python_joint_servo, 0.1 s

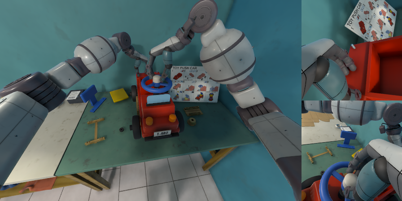R joints 87 39 -30 115 85 -97 21, 628 -105 1191, -19 15 -97, 69 72 -2, 30, tips 21 32 153, 34 82 154, 9 82 154. L joints 109 17 -71 62 87 -66 -18, 919 -56 1072, 1 0 -100, -51 86 -1, 48, tips 21 -24 153, 34 -92 155, 9 -92 155. Torso joints 451. Base. Head -9 41. Camera 213 -12 1416, 74 -11 -66, -15 -99 0
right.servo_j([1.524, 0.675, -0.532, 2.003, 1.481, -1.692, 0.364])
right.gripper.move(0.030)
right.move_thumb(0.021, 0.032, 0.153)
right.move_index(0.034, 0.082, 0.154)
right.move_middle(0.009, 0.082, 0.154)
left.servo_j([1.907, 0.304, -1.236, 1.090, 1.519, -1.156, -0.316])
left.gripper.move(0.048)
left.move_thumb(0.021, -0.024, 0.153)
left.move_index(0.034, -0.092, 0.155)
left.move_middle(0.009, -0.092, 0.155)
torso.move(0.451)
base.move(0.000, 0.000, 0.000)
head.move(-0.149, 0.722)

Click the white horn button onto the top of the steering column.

right.servo_j([1.511, 0.679, -0.533, 2.004, 1.476, -1.685, 0.356])
right.gripper.move(0.015)
right.move_thumb(0.024, 0.059, 0.145)
right.move_index(0.032, 0.067, 0.149)
right.move_middle(0.008, 0.071, 0.150)
left.servo_j([1.903, 0.302, -1.237, 1.085, 1.517, -1.153, -0.320])
left.move_thumb(0.022, -0.024, 0.153)
left.move_index(0.033, -0.092, 0.155)
head.move(-0.152, 0.720)
